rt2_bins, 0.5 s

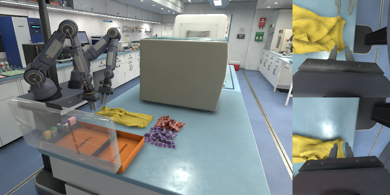R 290 14 59, 0 19 -98, -100 -3 -1, 24. L 290 135 57, 0 -44 -90, -100 0 0, 24. Base. Camera 1073 -946 579, -35 87 -34, 93 38 2

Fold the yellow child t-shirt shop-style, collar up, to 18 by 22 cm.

0 141 131 159 118 121 192 193 142 164 160 133 140 155 191 128 128 128
